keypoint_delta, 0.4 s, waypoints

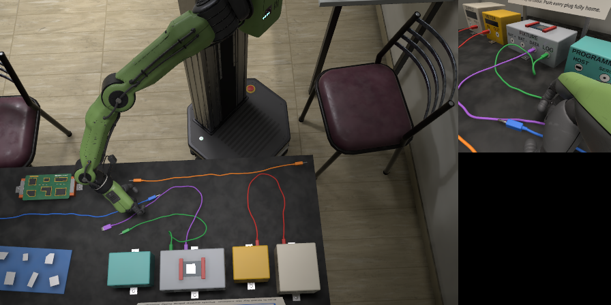R -325 1441 413, 42 87 24, 43 4 -90, 28, tips 16 18 110, 15 78 112, 6 43 74, -10 40 66. Base. Camera 1471, -2 93 37, 100 2 0

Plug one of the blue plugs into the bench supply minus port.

R498494501487494531506503494t500485514i499513514m500500500r500500500 B500500500
